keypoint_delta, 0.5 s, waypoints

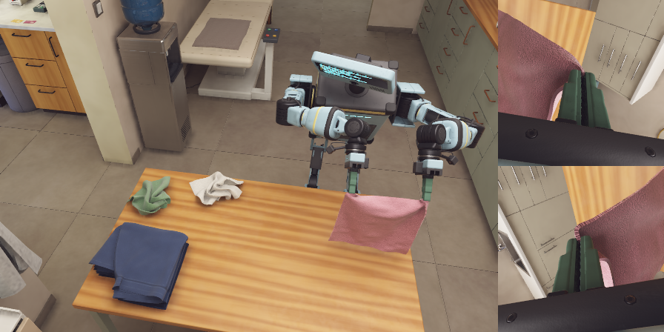R 345 917 835, -10 70 -71, 11 72 69, 2. L 581 912 798, -10 69 -71, -10 -72 -68, 3. Base. Camera 2033, 0 69 72, 100 0 0

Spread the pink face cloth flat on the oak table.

R470507447495490494494485486 L476509442495492494495487486 B500500500
